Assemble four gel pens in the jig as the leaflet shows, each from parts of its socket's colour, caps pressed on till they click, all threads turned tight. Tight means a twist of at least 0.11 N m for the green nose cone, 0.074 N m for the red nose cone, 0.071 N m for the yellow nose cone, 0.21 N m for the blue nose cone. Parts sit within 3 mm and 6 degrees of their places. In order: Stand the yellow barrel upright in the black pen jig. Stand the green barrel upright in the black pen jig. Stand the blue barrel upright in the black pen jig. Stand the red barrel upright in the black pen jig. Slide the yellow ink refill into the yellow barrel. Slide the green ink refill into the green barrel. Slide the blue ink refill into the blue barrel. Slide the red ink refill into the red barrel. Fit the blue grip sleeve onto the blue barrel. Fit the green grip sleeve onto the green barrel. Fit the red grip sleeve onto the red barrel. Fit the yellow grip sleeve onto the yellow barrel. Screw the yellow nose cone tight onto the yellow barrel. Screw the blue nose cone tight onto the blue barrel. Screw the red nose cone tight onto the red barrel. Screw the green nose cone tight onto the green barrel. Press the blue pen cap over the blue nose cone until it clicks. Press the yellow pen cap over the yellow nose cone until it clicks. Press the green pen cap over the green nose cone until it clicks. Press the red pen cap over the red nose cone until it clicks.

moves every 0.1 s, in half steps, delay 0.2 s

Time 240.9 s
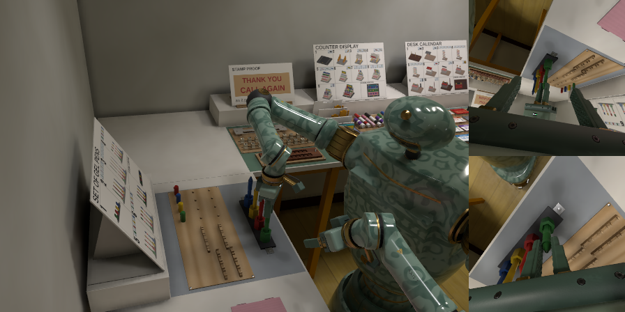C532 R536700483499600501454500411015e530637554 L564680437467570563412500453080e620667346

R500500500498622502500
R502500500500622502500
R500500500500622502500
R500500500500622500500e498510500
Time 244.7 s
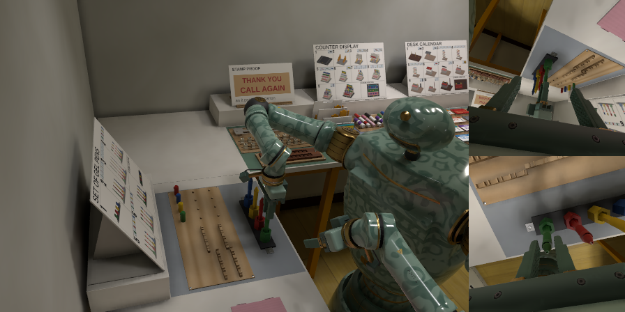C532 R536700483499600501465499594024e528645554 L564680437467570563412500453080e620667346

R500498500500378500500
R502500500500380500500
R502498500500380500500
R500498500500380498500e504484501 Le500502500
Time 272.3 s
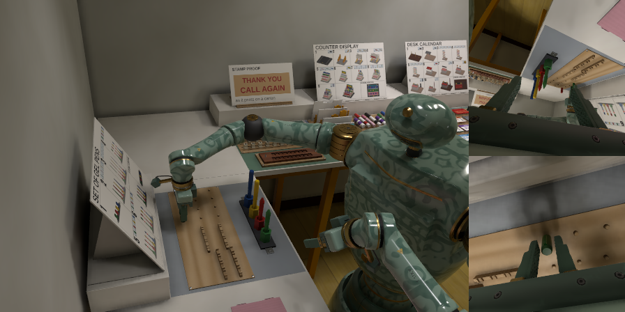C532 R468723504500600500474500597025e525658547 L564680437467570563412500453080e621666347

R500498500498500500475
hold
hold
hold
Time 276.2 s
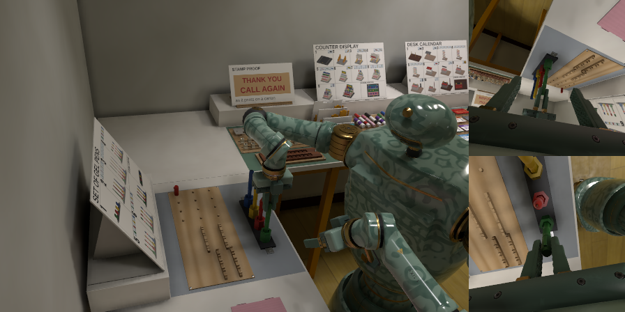C532 R536695483500600499596500527015e527654554 L564680437467570563412500453080e621666347

R500516500
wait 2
R500512500
R500508500
R500502500
R500496500
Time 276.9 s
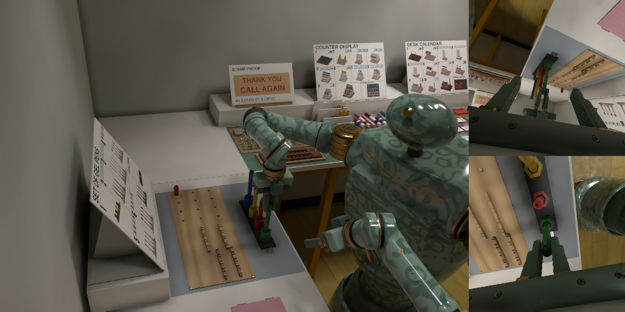C532 R536695483499600499596501527015e527654554 L564680437467570563412500453080e621666347

R500492500
R500490500
hold
hold
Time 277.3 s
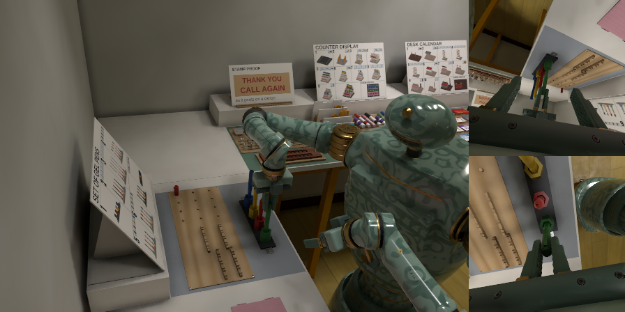C532 R536695483500600499596500527015e527654554 L564680437467570563412500453080e621666347

hold
R502504500
R502508500500502500510
hold
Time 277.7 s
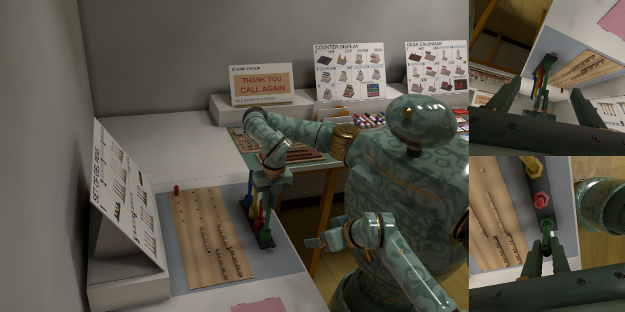C532 R536694483500600499596500527015e527654554 L564680437467570563412500453080e621666347

R500502500
hold
R502498500
R502484500
R502466500
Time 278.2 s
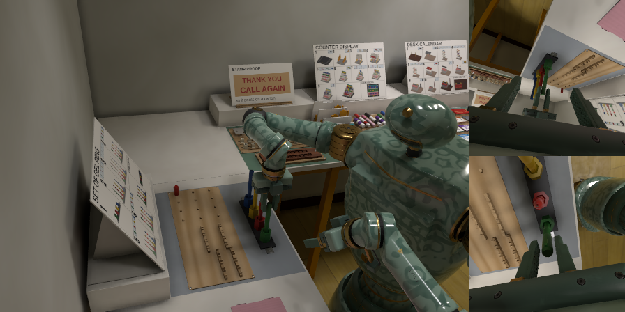C532 R536695483500600499597500526025e527654554 L564680437467570563412500453080e621666347

R500446500500498500500
R497434504
R488438510500492500500
R477454519500486500500
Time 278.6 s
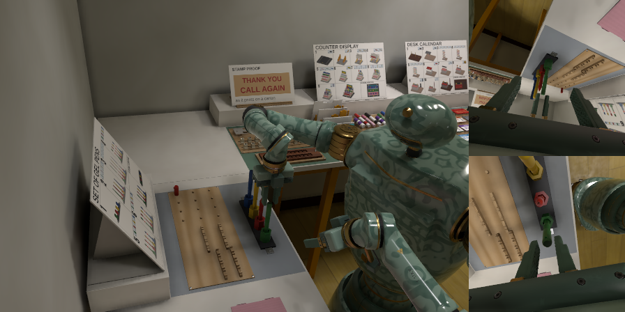C532 R536687483500600499596500527025e527651553 L564680437467570563412500453080e621666347

R459480532500476500500
R441502544500466502500
R427520556500458502500
R418532562502452502500
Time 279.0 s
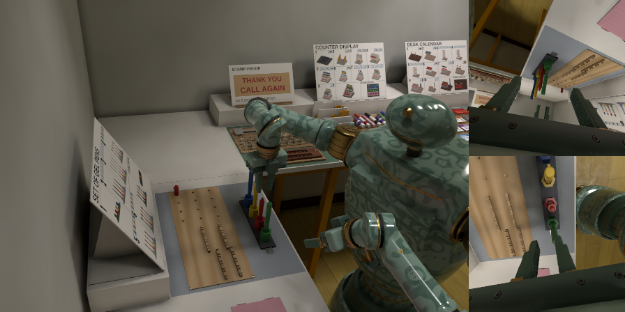C532 R530679488500600499592500539025e529646556 L564680437467570563412500453080e621666347

R413540566502450502500
R411540566502448502500
R411540566500448502500
R411540566500450502500
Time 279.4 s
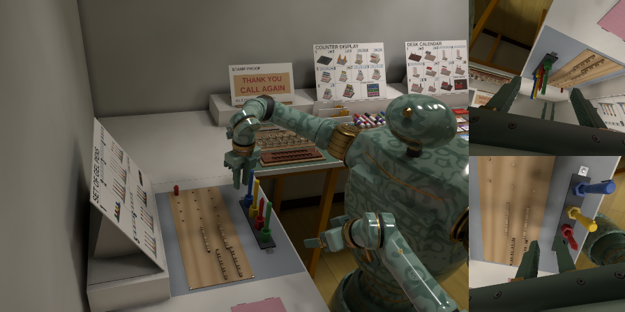C532 R512686501500600499573501568025e535648566 L564680437467570563412500453080e621666347

R413542566502450502500
R413542568502448502500
R413540566502448502500
R411540566502450502500
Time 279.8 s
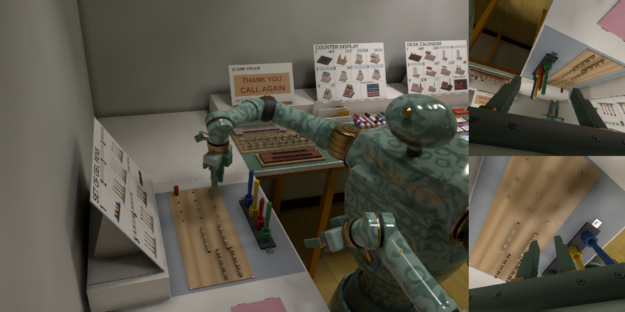C532 R494695514501600499543500590025e538650570 L564680437467570563412500453080e621666347

R411540566499450504500
R411542566499448504500
R412542564502448502500
R416540562502452502500
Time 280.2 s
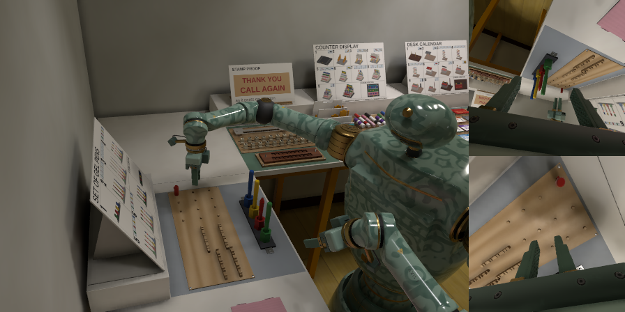C532 R475703528501600499508501600025e536651568 L564680437467570563412500453080e621666347

R436544547502464502500
R459544530501476504500
R480528513501488504500
R493510503
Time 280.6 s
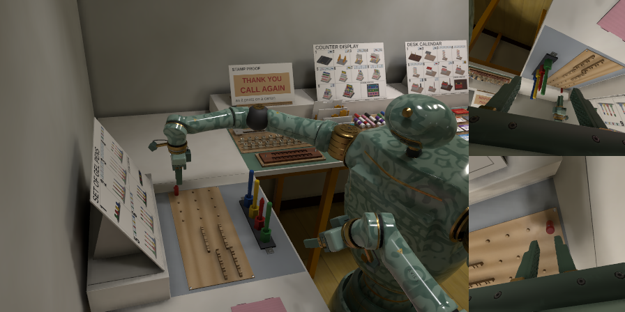C532 R460712539501600499478501597025e530654559 L564680437467570563412500453080e621666347

hold
hold
hold
hold
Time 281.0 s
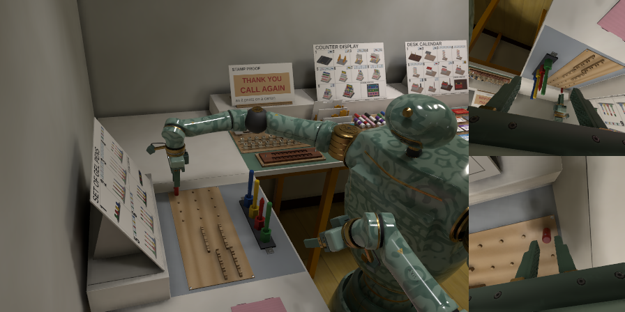C532 R458714540500600500474500597025e529655557 L564680437467570563412500453080e621666347

R502516500
R502534500
R500540500
R500534498
R500522498
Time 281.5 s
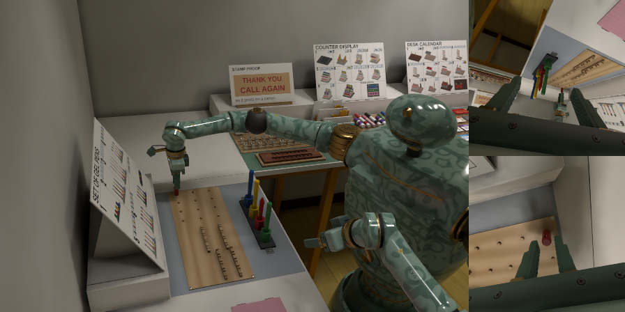C532 R458718540500600500474500597025e529657557 L564680437467570563412500453080e621666347

R502514500
hold
hold
R500498500
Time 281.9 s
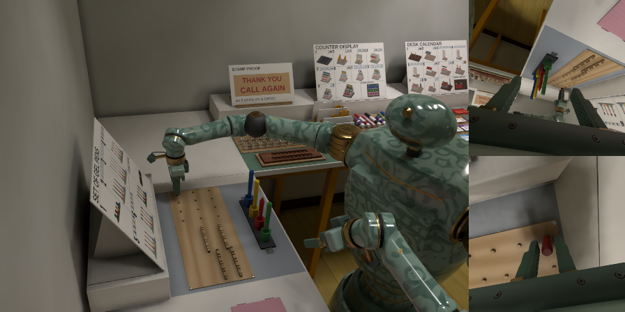C532 R458724540500600500474500597025e529659556 L564680437467570563412500453080e621666347

R500498500500500500475
hold
hold
hold
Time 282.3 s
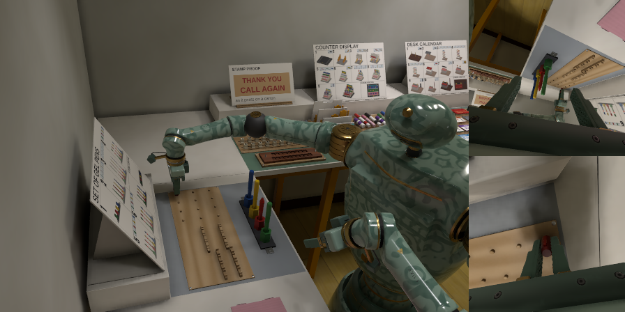C532 R458724540500600500474500597015e529659556 L564680437467570563412500453080e621666347

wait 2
R502484500
R502468498
R511450494500506500500e506470513
R524442487500514498500
R551444473500530498500
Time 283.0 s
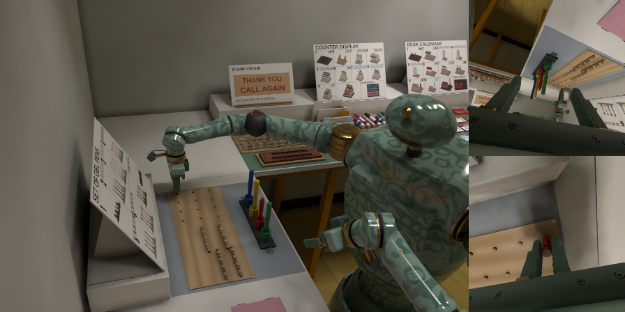C532 R458721540499600500474500597015e529658557 L564680437467570563412500453080e621666347

R573452458500542500500
R586456452500550500500
R591458449498554498500
R593460447498556498500
